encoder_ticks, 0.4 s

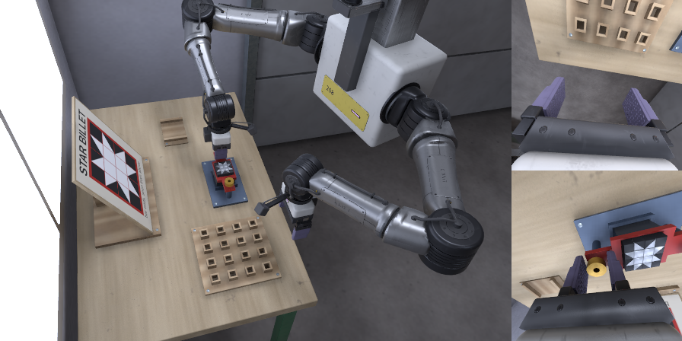R joints 98 37 -116 118 86 -68 -81, 433 -141 82, 0 0 -100, 31 95 0, 33. L joints 96 55 -100 127 90 -84 57, 410 226 158, 0 0 -100, -25 -97 0, 94. Torso joints 329. Camera 862 683 1034, -38 -55 -75, -86 51 7
3163,2463,729,3395,3021,1271,1130,33,3143,2675,906,3492,3071,1098,2695,94,329

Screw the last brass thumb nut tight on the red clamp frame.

3170,2458,715,3394,3024,1282,482,33,3140,2675,905,3492,3067,1100,2695,94,331
